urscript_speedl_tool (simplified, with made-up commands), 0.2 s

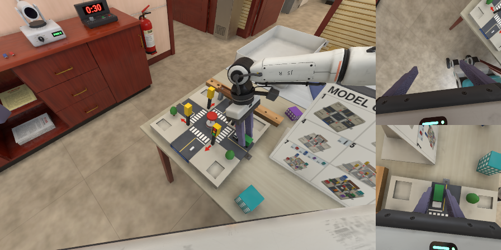R 216 493 310, 26 93 -27, -70 -1 -71, 40. L -366 182 152, 0 100 0, 99 0 13, 128. Base. Camera 1346, 0 80 60, 100 0 0

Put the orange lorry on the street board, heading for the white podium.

right: speedl(in_tool([0.008, 0.000, -0.018, 0.00, 0.00, 0.00]), a=5)
right: rq_move(176)
left: speedl(in_tool([0.000, 0.000, 0.000, 0.00, 0.00, 0.00]), a=5)
left: rq_move(0)
set_base([0.000, 0.000, 0.00])
